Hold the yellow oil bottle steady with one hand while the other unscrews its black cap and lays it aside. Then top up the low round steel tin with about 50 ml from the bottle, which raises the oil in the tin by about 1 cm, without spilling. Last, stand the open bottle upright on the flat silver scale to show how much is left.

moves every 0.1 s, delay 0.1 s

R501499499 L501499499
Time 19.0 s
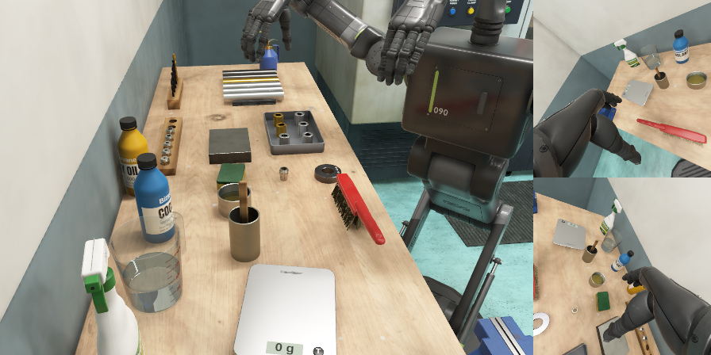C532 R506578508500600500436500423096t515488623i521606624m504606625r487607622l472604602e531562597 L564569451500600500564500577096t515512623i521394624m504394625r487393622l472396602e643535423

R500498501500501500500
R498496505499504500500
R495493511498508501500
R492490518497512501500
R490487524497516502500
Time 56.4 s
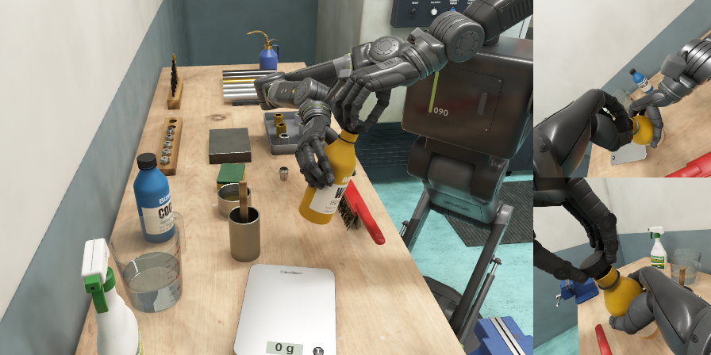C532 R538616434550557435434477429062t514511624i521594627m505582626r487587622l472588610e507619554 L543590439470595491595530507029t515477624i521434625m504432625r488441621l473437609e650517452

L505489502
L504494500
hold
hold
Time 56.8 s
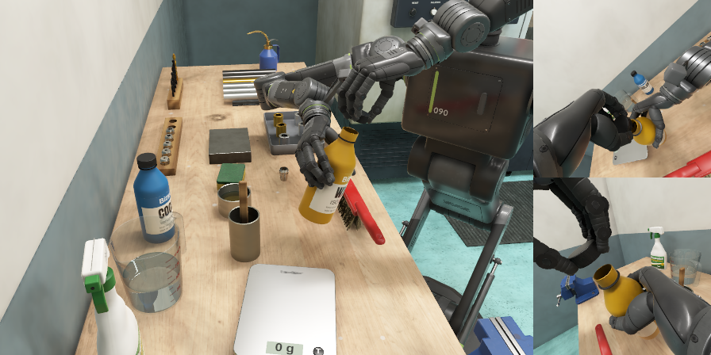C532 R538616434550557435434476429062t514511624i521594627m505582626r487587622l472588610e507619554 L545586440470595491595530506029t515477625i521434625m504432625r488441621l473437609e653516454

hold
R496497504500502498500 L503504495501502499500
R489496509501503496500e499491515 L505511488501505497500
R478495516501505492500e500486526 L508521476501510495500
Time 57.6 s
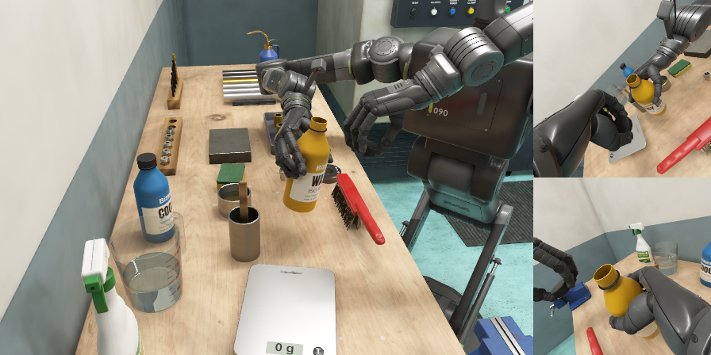C532 R524614443551550431423491436062t514511624i521594627m505582626r487587622l472588610e508613566 L548599426478597498597522489029t515477625i521434625m504432625r488441621l473437609e653525432

R452491532502512495500 L515541462500513494500t501481495i499510497
R451491531503513502500t506551484r500495500 L515542462500512494500t501479494i499511497m501509497
R451491529503513508500 L515542463500511494500t501478494
R450491527504513513500 L515543464499512495500e502549463
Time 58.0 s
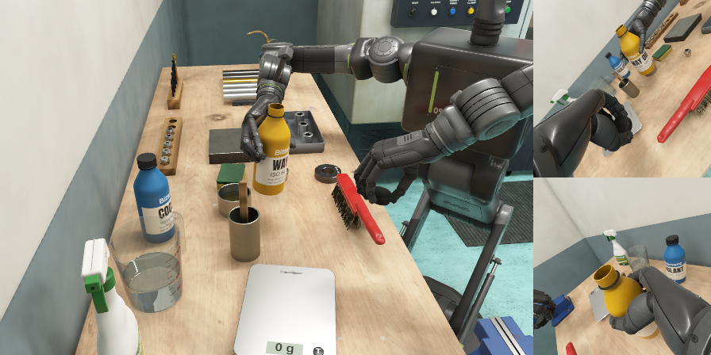C532 R505611455542550424414496449062t514511624i521594627m505582626r487587622l472588610e512604580 L554616412486599501595514473029t515476624i521434625m504432625r488441621l473437609e654540413

R449493526504514516500 L516544464499512495500e504553465
R451497525505512517500 L518544465499512494500e504555469
R453503523505511517500 L520545468499512494500t501482495i499510497
R455512522505508517500 L520546473498512494500t501480494i499511497
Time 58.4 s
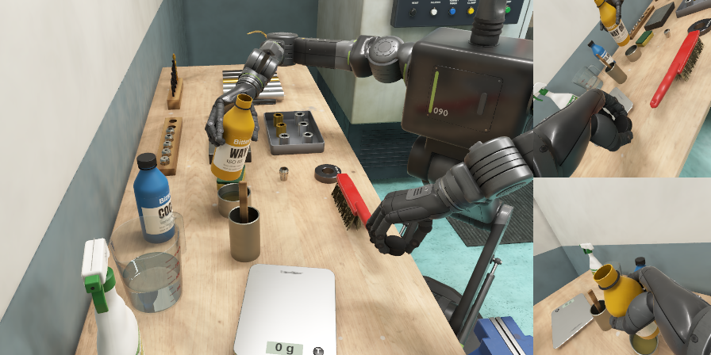C532 R484610465519560422409481463062t514511624i521594627m505582626r487587622l472588610e515599587 L560633398494600502590506458029t515476624i521434625m504431625r488441621l473437609e655559400

R458521520506506517500 L518546477498511495500t501479494
R463526518507504518500 L514543484499508496500t501485496i499508498m501508497
R470527513508502518500 L509537490499505498500t501485497
R480525508508501519500 L506528495
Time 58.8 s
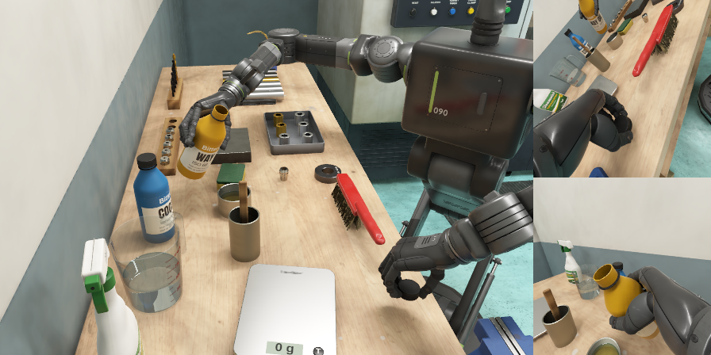C532 R468619472499568427413464468062t514511624i521594628m505582626r487587622l472588610e517597589 L565650390500600501584500446029t515477624i521434625m504432625r488441621l473437609e654573395

R490521505508501519500 L503520498500501500500
R498515502507501518500 L502511500
R503511500507501517500 L501506501500500500500
R504507499506500513500i499483501m500489497r500497500 L501502501
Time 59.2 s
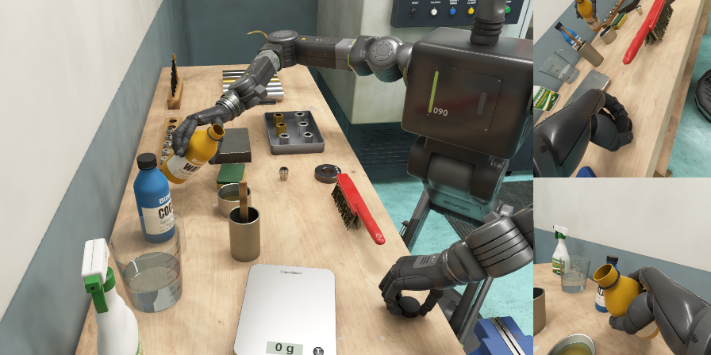C532 R462628474481573434423448464062t514511624i520594628m505582626r487587622l472588610e516599589 L566658389500600500584500445029t515477624i521434625m504432625r488441621l473437609e652579394

R504504500504500509500
hold
R502499501501500502500
hold
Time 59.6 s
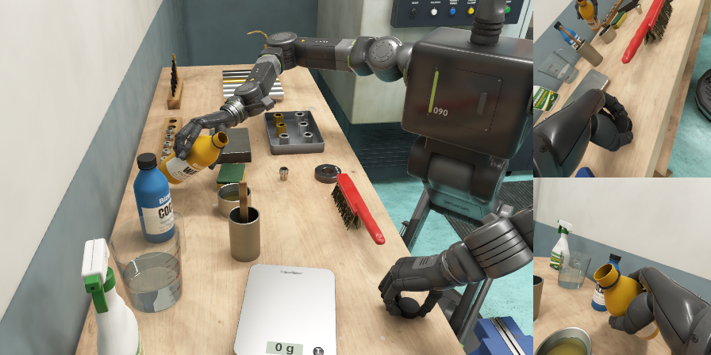C532 R463630474474573437428442462062t515511624i519595627m505582626r487587622l472588610e516600588 L566659389500600500584500445029t515477624i521434625m504432625r488441621l473437609e652580394

hold
hold
R501498501501500502500 Lt501488498i499506499m501505499
R501500501502500503500 Lt500496500i500502500m500502500
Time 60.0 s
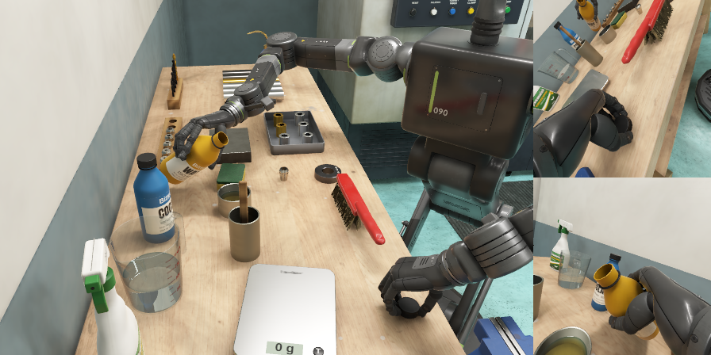C532 R463630474474574437428442462062t515511624i519595627m505582626r487587622l472588610e516600588 L566659389500600500584500445029t515477625i521434625m504432625r488441621l473437609e652580394

R501502501503500505500 Lt500501500i500499500m500499500r500499500l500499500
R501504502504500507500 Lt500501500r500498500l500498500
R501505502504500508500 Lt500502499i500498499m500498499r500497500l500497500
R501505502504500509500 Lt500502500i500497500m500498500r500497500l500497500
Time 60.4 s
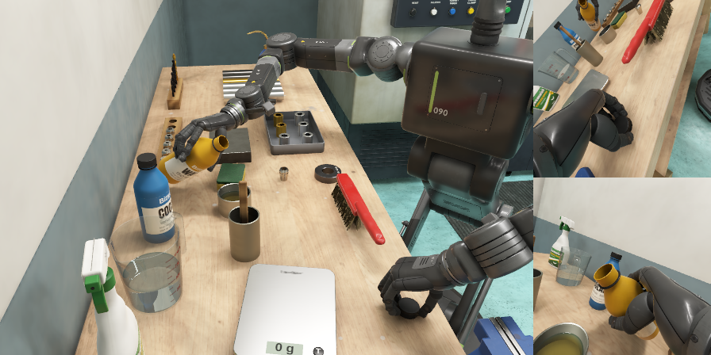C532 R462632475469574440432439459062t515511624i519595627m505582626r487587622l472588610e516601588 L566659389500600500584500445033t515479625i521433626m504430625r488440621l473436609e652580394

R501505502504500509500 Lt500505500i500492500m500494500r500493500l500493500
R501505502504500509500t503551484i501483502 L501498500t500509500i500488500m500490500r500482500l500485500
R501504502504500508500 L501494500i500489500m500490500r500485501l500485500
R501503502503500507500 L501489500r500487500
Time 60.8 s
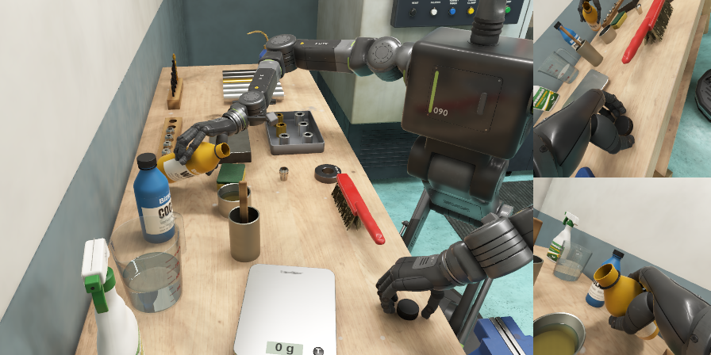C532 R462635475461573444439434456062t515511624i520595627m505582626r487587622l472588610e516602588 L566658389500600500584500445049t515486625i521422626m503422625r488426622l472424610e652580394

R501502502503500506500 L502481500l500494499
R501502501503500506500 L503475500
R501500501503500506500 L507469498l500498500
R502500501503500506500 L514469495
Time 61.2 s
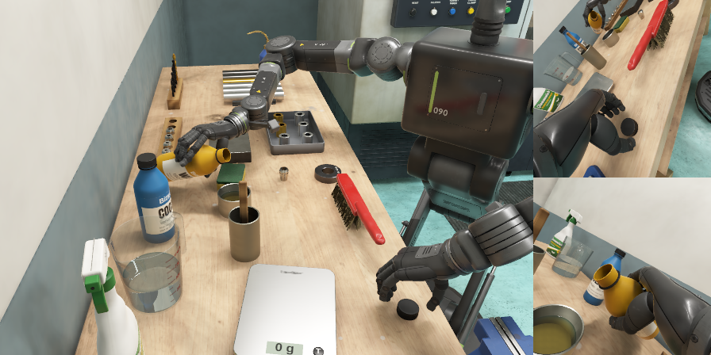C532 R461637476456572446444431454062t514511624i520594627m505582626r487587622l472588610e516603588 L566651389500600500584500445056t515489624i521418626m503418625r488418621l472415609e653576395

R502500501503500506500m500489498r500496500 L524470490
R502501500503500506500 L534471486e533492498
R501501500502500506500t506554481i500474500m499484496r500493499 L539473484e536495498
R501501500502500505500i500473499 L539475484e535497499
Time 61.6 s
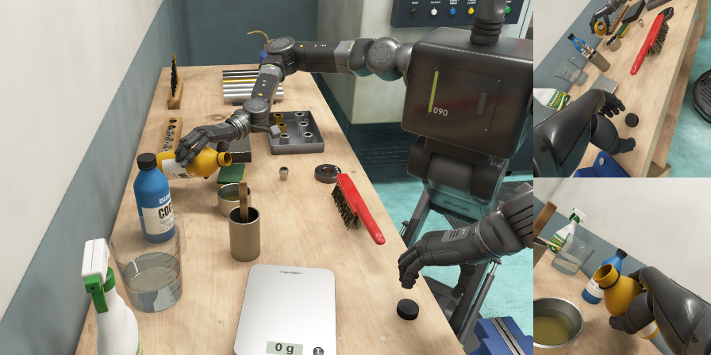C532 R461638476451570449449429452062t514511624i520594628m505582626r488587622l472588610e516604587 L575640385500600500584500445056t515489624i521418626m503418625r488418621l472415609e662571395

R501500501502500505500 L531481487e524495501
R501500501503500505500t505553480i500479497m500482495 L522486491e516497501
R501500501502500505500t504553479m500480495 L512492496
R501499501
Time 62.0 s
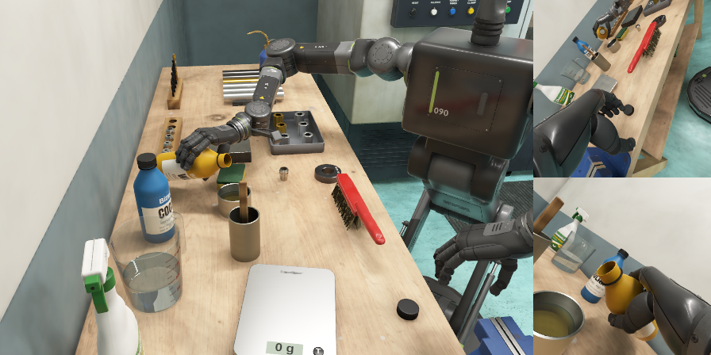C532 R461639476447569450453427450054t518514624i519583626m505583626r487587622l472588610e516606587 L586634380500600500584500445056t515489624i521418626m503418625r488418621l472415609e673569395

R501498501501500502500t503554478i501480497m500478495
hold
hold
Rt502555478m500476495r501493500
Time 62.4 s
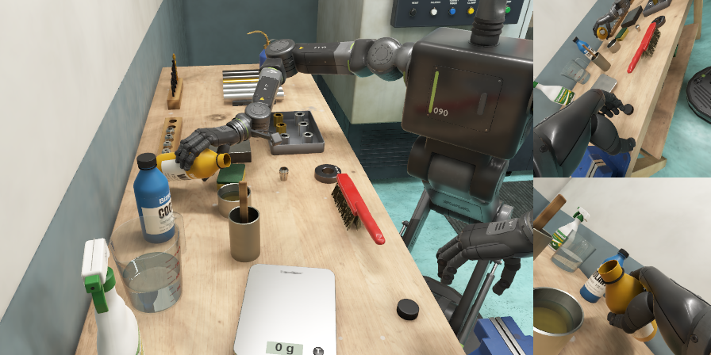C532 R460639476446568451454427449052t520515623i519582625m505583626r487587622l472588610e516606587 L586633380500600500584500445056t515489624i521418626m503418625r488418621l472415609e674569395

hold
hold
hold
hold
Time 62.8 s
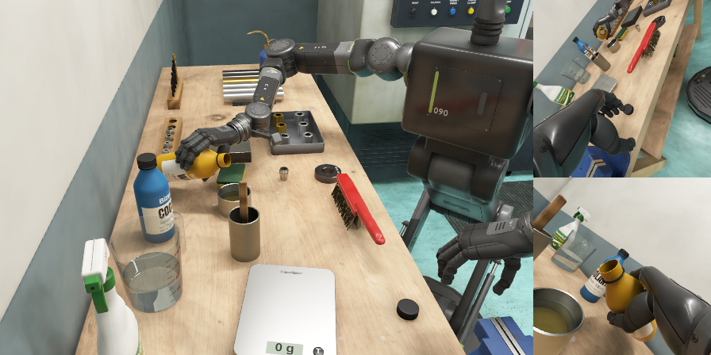C532 R460639476446568451454427449052t520515624i519582625m505583626r487587622l472588610e516606587 L586633380500600500584500445056t515489624i521418626m503418625r488418621l472415609e674569395

hold
hold
hold
hold
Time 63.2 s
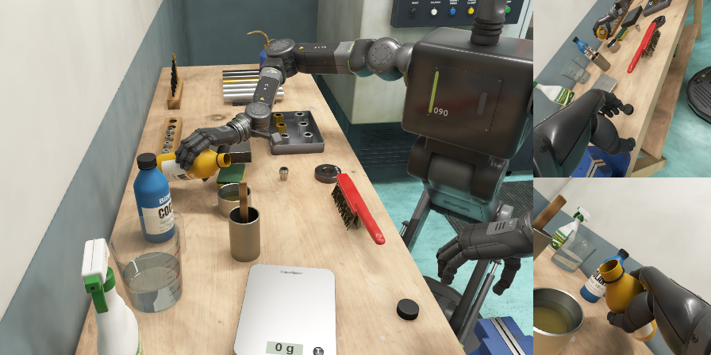C532 R460639476446568451454427449052t521515624i519582625m505583626r487587622l472588610e516606587 L586633380500600500584500445056t515489624i521418626m503418625r488418621l472415609e674569395

R502497501501500502500
R502496501501500503500
R502496500501500504500
R502496500501500503500
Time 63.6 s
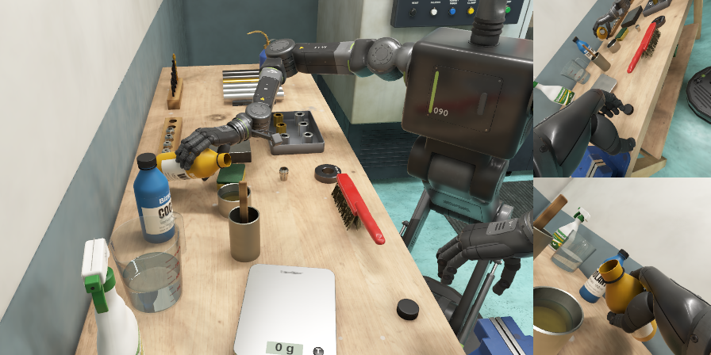C532 R460639476444567451456426449052t521515624i519582625m505583626r487587622l472588610e516606587 L586633380500600500584500445056t515489624i521418626m503418625r488418621l472415609e674569395

R502497500501500503500
hold
hold
hold
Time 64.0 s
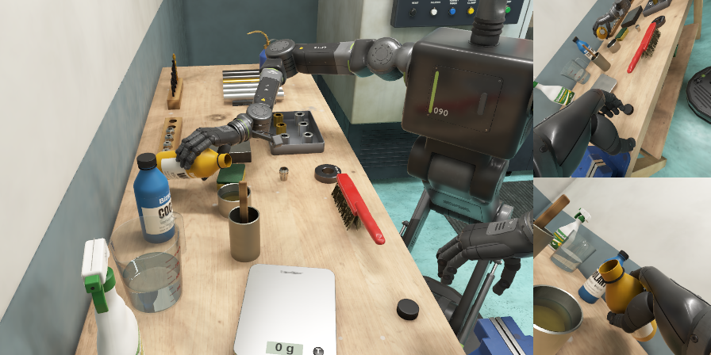C532 R460639476443566452458426448052t521515624i519582625m505583626r487587622l472588610e516606587 L586633380500600500584500445056t515489624i521418626m503418625r488418621l472415609e674569395

hold
hold
hold
R502497500501500501500
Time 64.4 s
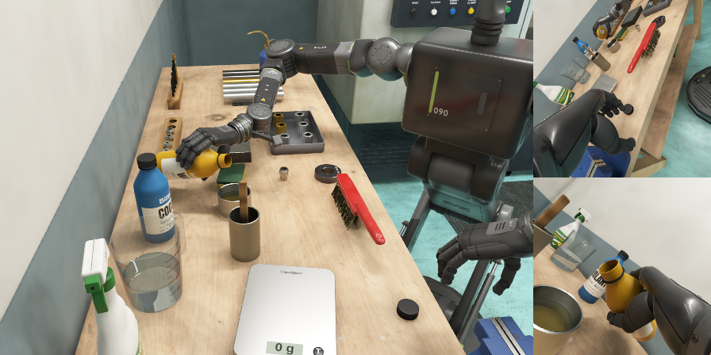C532 R460639476443566452458426448052t521515624i519582625m505583626r487587622l472588610e516606587 L586633380500600500584500445056t515489624i521418626m503418625r488418621l472415609e674569395

R502497500502500503500
R503497500502500504500
R503497501502501504500
hold
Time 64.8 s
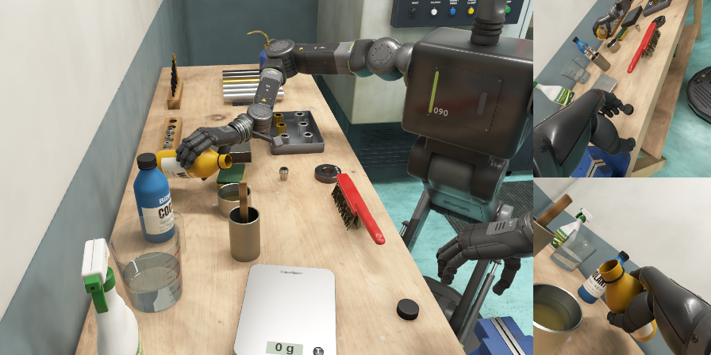C532 R460639476441565453460425447052t521515624i519582625m505583626r487587622l472588610e516607587 L586633380500600500584500445056t515489624i521418626m503418625r488418621l472415609e674569395

hold
hold
hold
hold
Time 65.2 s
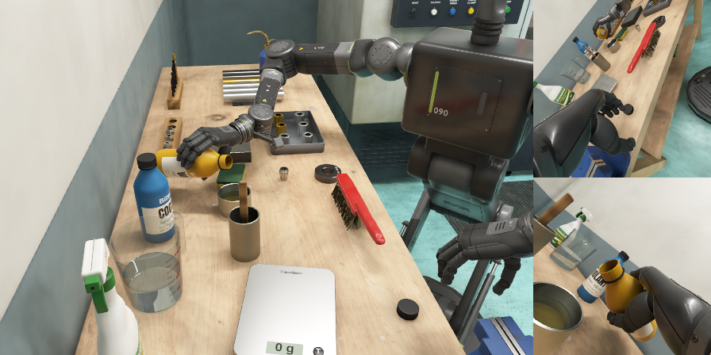C532 R460638476440565454460425447052t521515624i519582625m505583626r487587622l472588610e516607586 L586633380500600500584500445056t515489624i521418626m503418625r488418621l472415609e674569395

hold
R501497500501499502500
R501497500501499503500
R502496500502499504500
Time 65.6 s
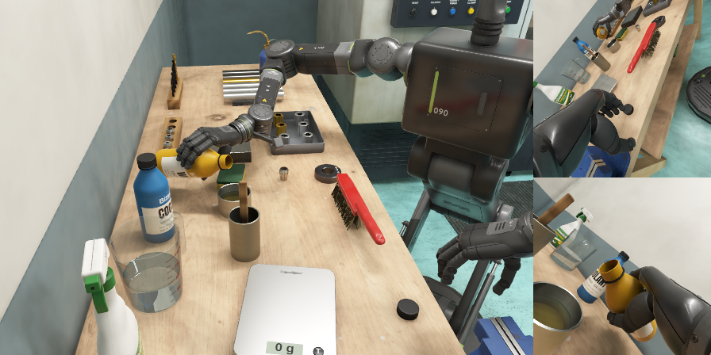C532 R460638476439565454461425446052t521515624i519582625m505583626r487587622l472588610e516607586 L586633380500600500584500445056t515489624i521418626m503418625r488418621l472415609e674569395

R502496500502499504500
hold
hold
R502498500500500501500
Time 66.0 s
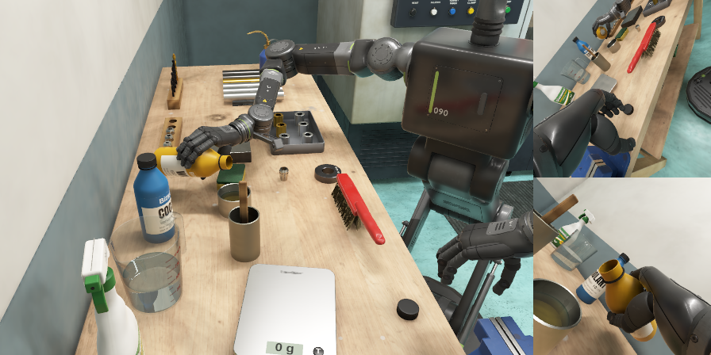C532 R460638476438563454464425445052t521515624i519582625m505583626r487587622l472588610e516607586 L586633380500600500584500445056t515489624i521418626m503418625r488418621l472415609e674569395

hold
hold
hold
hold
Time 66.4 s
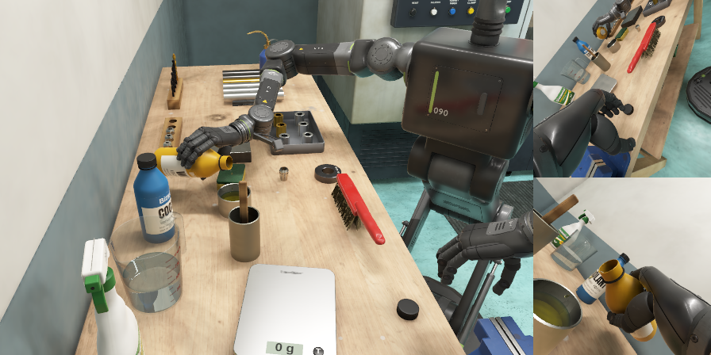C532 R460638476438563454465424445052t521515624i519582625m505583626r487587622l472588610e516607586 L586633380500600500584500445056t515489624i521418626m503418625r488418621l472415609e674569395

hold
hold
R502497501501501501500
R502496501501501502500
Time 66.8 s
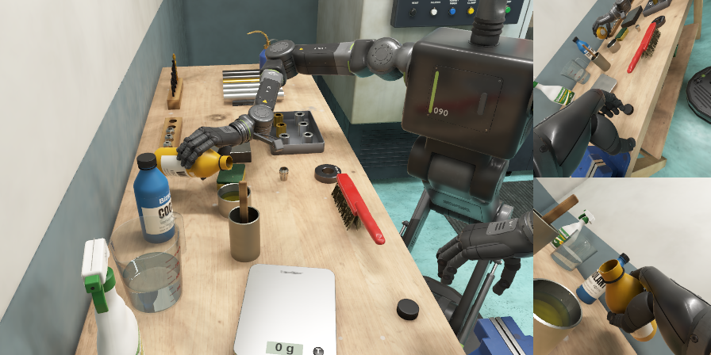C532 R460638476437563454465424445052t521515624i519582625m505583626r487587622l472588610e516607586 L586633380500600500584500445056t515489624i521418626m503418625r488418621l472415609e674569395

R502496501
R501497501501500502500
hold
hold
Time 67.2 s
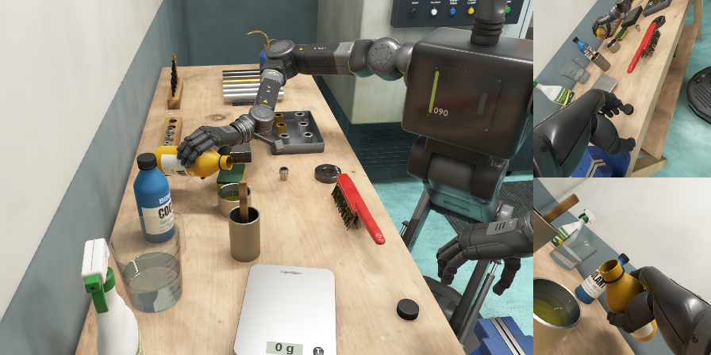C532 R460638476436562455465424445052t521515624i519582625m505583626r487587622l472588610e516607586 L586633380500600500584500445056t515489624i521418626m503418625r488418621l472415609e674569395

hold
hold
hold
hold
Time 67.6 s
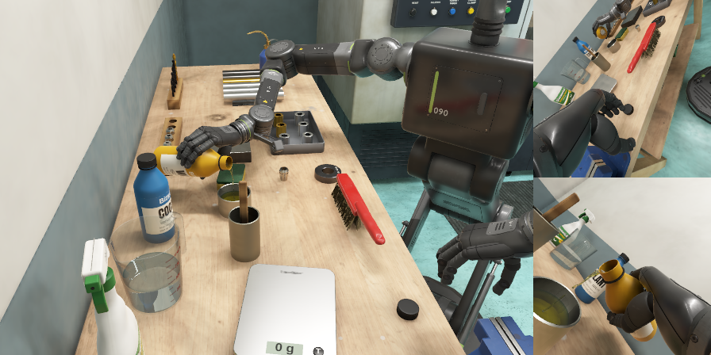C532 R460638476436562455465424444052t521515624i519582625m505583626r487587622l472588610e516607586 L586633380500600500584500445056t515489624i521418626m503418625r488418621l472415609e674569395

R503497500
R503497500500500502500
hold
R502497500501500502500
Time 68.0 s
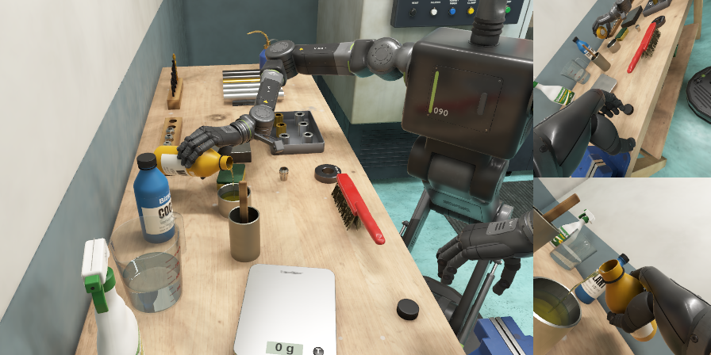C532 R460638476435562455466424445052t521515624i519582625m505583626r487587622l472588610e516607586 L586633380500600500584500445056t515489624i521418626m503418625r488418621l472415609e674569395

hold
hold
hold
R502497501
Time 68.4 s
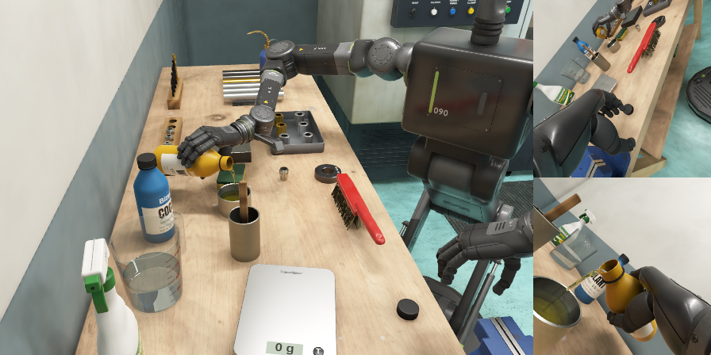C532 R460638476435561455467424444052t521515624i519582625m505583626r487587622l472588610e516607586 L586633380500600500584500445056t515489624i521418626m503418625r488418621l472415609e674569395

hold
hold
R502497500501500502500
R502497500501500503500
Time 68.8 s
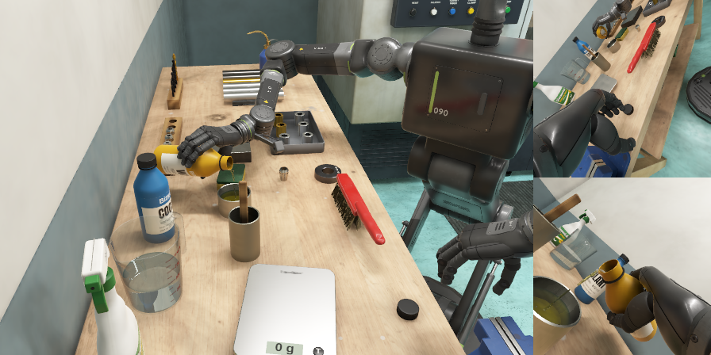C532 R460637476435561455467424444052t521515624i519582625m505583626r487587622l472588610e516607586 L586633380500600500584500445056t515489624i521418626m503418625r488418621l472415609e674569395

R502497500501500503500
R502497501501500502500
R502497501501500502500
hold
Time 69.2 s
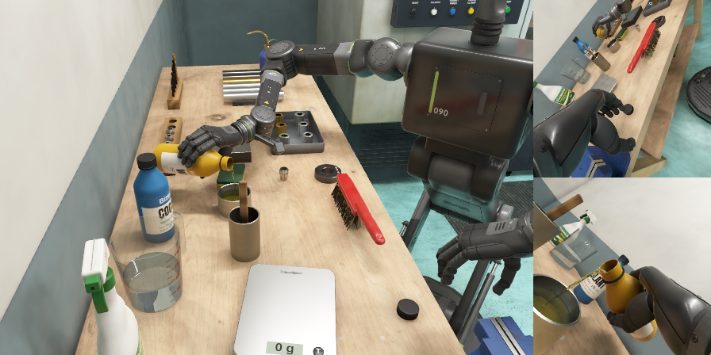C532 R460637476433560456469424443052t521515624i519582625m505583626r487587622l472588610e516607586 L586633380500600500584500445056t515489624i521418626m503418625r488418621l472415609e674569395

R502498500
hold
hold
hold
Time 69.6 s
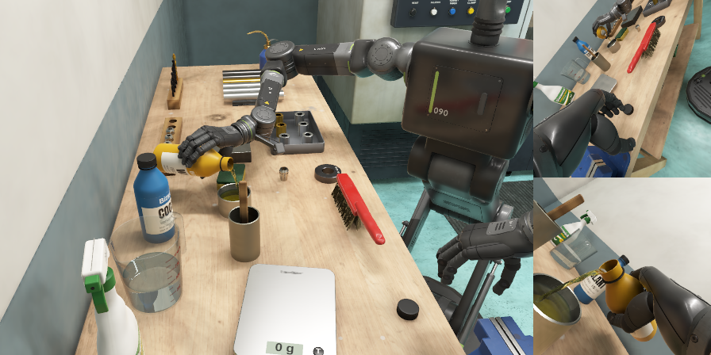C532 R460637476433560456469424443052t521515624i519582625m505583626r487587622l472588610e516608586 L586633380500600500584500445056t515489624i521418626m503418625r488418621l472415609e674569395

hold
hold
hold
hold
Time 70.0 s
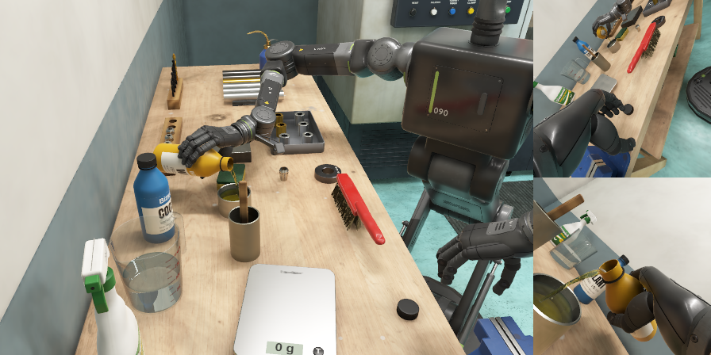C532 R460637476433560456469424443052t521515624i519582625m505583626r487587622l472588610e516608586 L586633380500600500584500445056t515489624i521418626m503418625r488418621l472415609e674569395

hold
hold
hold
hold
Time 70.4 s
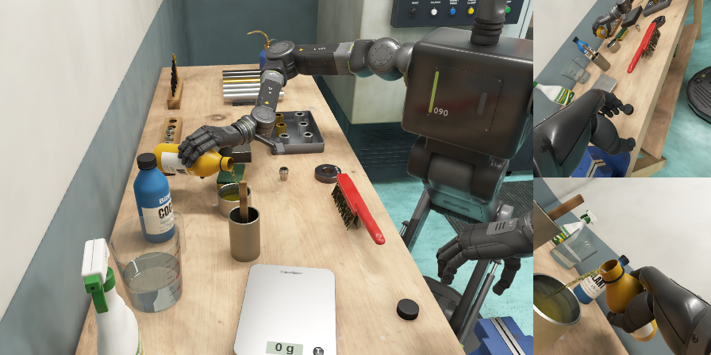C532 R460637476433560456469424443052t521515624i519582625m505583626r487587622l472588610e516608586 L586633380500600500584500445056t515489624i521418626m503418625r488418621l472415609e674569395

hold
R502498501499500498500
R501499501498500495500
R501500500496500491500
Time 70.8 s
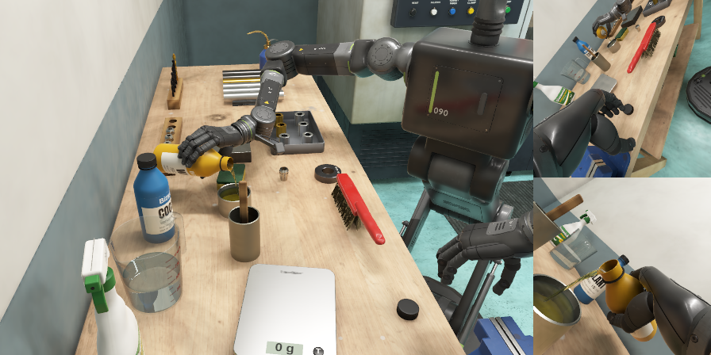C532 R460637476434560456468424444052t521515624i519582625m505583626r487587622l472588610e516607586 L586633380500600500584500445056t515489624i521418626m503418625r488418621l472415609e674569395

R501500500495500488500e499494500
R501498500494500484500
R501495501493500482500
R502491500492500481500
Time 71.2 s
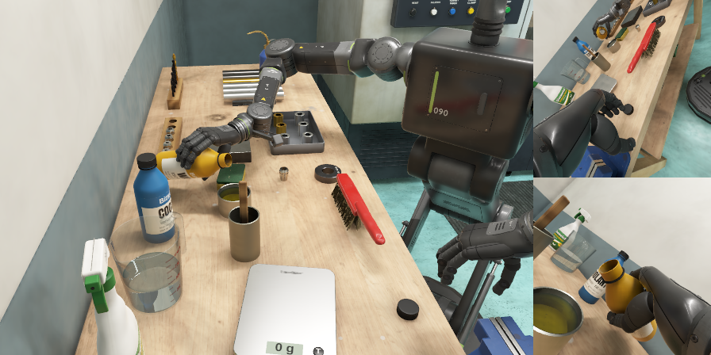C532 R461638476445568451455427449052t521515624i519582625m505583626r487587622l472588610e516606586 L586633380500600500584500445056t515489624i521418626m503418625r488418621l472415609e673569395

R503486500491500481500
R504482500492500481500
R504480500492500481500
R504478500492500481500
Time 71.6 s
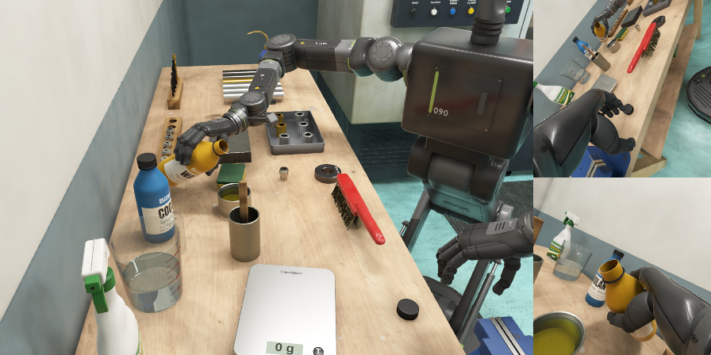C532 R462634475464573443436436457052t521515624i518582625m505583626r487587622l472588610e516602588 L586633380500600500584500445056t515489624i521418626m503418625r488418621l472415609e674569395

R503478500491500481500
R504477499491501481500
R507477497492502481500
R516474492491502482500
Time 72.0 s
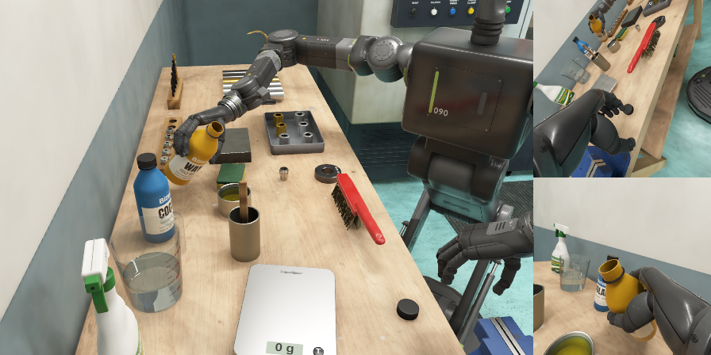C532 R463627474483573434421449465052t521515624i518582625m505583626r487587622l472588610e517599589 L586633380500600500584500445056t515489624i521418626m503418625r488418621l472415609e674569395

R525471487491504482500
R535467482490505482500
R542465478490506483500
R545464476490507483500
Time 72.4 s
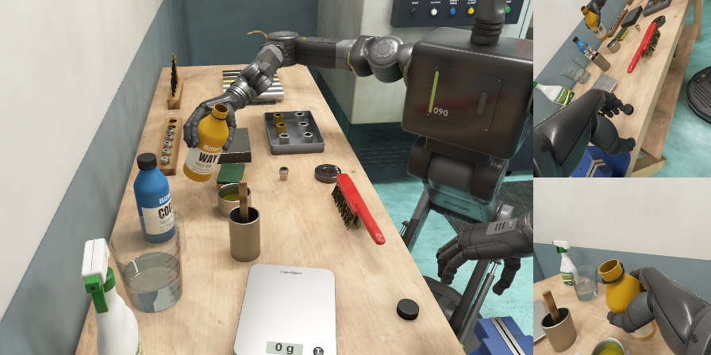C532 R473616469496566425409467475052t520516624i518583625m505583626r487587622l472588610e516599588 L586633380500600500584500445056t515489624i521418626m503418625r488418621l472415609e674569395

R545464475491507483500e487514474
R545465474491507483500e484516464
R544469472491508484500e483518454
R543479468492509487500e483524441
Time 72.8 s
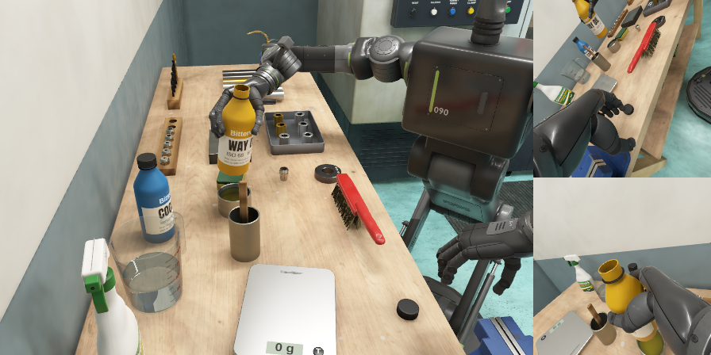C532 R490603459502556417402486488052t520516624i518583625m505583626r487587622l472588610e511604579 L586633380500600500584500445056t515489624i521418626m503418625r488418621l472415609e673569395

R540486462493511490500e486524428
R538498456494512493500e492524418
R536505451495513495500e499522413
R534511448497513497500e508519412
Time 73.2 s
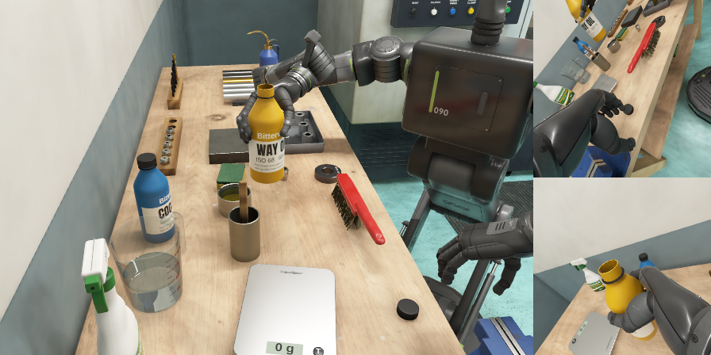C532 R504599443496548412400498503052t520516624i519583625m505583626r487587622l472588610e506613553 L586633380500600500584500445056t515489624i521418626m503418625r488418621l472415609e673569395

R531512447497513498500e515515417
R526513447498512498500e520510427
R518515447498510498500e522508438
R509517446499506499500e522506450
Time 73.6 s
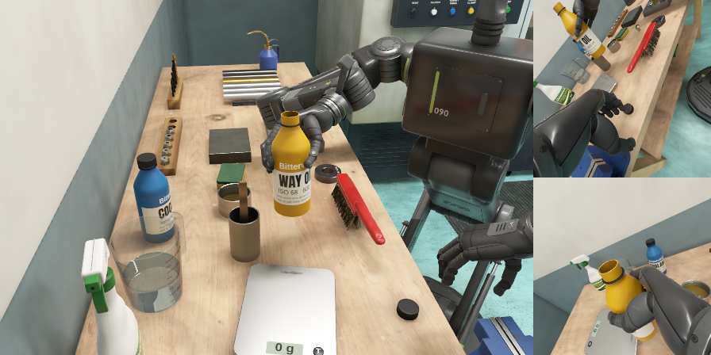C532 R514605422484545412402502520052t519516624i519583625m505583626r487588622l472588610e510619522 L587633380500600500584500445056t515489624i521418626m503418625r488418621l472415609e674569395

R501520445499503499500e521505460
R495522446e520503466
R492522448500501500500e521502468
R492522454e519501472
